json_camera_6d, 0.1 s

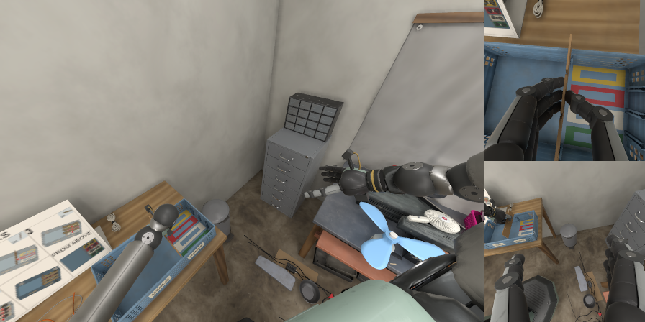R 256 76 548, -59 15 79, 70 -39 59, 126, tips 0 -75 145, 23 74 147, 0 74 147, -23 74 147. L -358 304 708, -45 52 73, 60 -43 68, 0, tips 0 8 144, 23 -7 146, 0 -7 146, -23 -7 146. Base. Camera 815, 0 -77 -64
{"right": {"position": [0.256, 0.076, 0.548], "rotation": [-0.400, -0.908, -0.124, 0.703, -0.391, 0.594], "gripper": 0.126, "thumb": [0.000, -0.075, 0.145], "index": [0.023, 0.074, 0.147], "middle": [0.000, 0.074, 0.147], "ring": [-0.023, 0.074, 0.147]}, "left": {"position": [-0.358, 0.304, 0.708], "rotation": [-0.664, -0.738, 0.116, 0.597, -0.430, 0.677], "gripper": 0.000, "thumb": [0.000, 0.008, 0.144], "index": [0.023, -0.007, 0.146], "middle": [0.000, -0.007, 0.146], "ring": [-0.023, -0.007, 0.146]}, "base": [0.000, 0.000, 0.000]}

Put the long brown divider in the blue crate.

{"right": {"position": [0.256, 0.076, 0.548], "rotation": [-0.401, -0.908, -0.124, 0.703, -0.392, 0.594], "gripper": 0.126, "thumb": [0.000, -0.075, 0.145], "index": [0.023, 0.074, 0.147], "middle": [0.000, 0.074, 0.147], "ring": [-0.023, 0.074, 0.147]}, "left": {"position": [-0.358, 0.315, 0.716], "rotation": [-0.664, -0.738, 0.117, 0.597, -0.430, 0.677], "gripper": 0.000, "thumb": [0.000, -0.015, 0.131], "index": [0.023, 0.005, 0.141], "middle": [0.000, 0.005, 0.141], "ring": [-0.023, 0.005, 0.141]}, "base": [0.000, 0.000, 0.000]}
